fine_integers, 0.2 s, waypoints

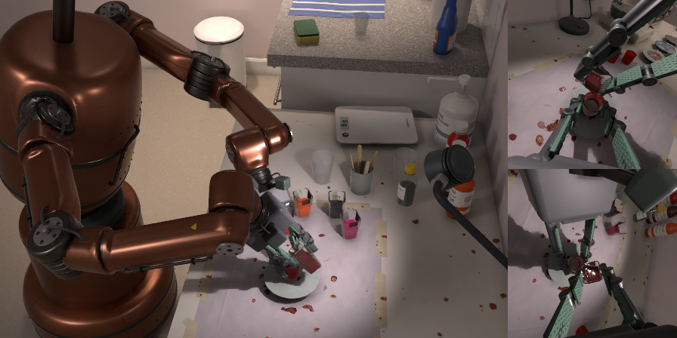R 750 -444 111, 42 33 -85, 70 48 53, 38. L 729 -427 52, 43 -57 -70, -80 -60 0, 38. Camera 835 -1296 1073, -15 74 -65, 99 16 -4
74978,-44371,11087,13062,24981,7345,3776,72911,-42660,5156,23379,-11593,9898,3836

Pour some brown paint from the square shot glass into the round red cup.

74986,-44382,11090,13061,24979,7349,3017,72916,-42678,5074,23382,-11584,9910,2885
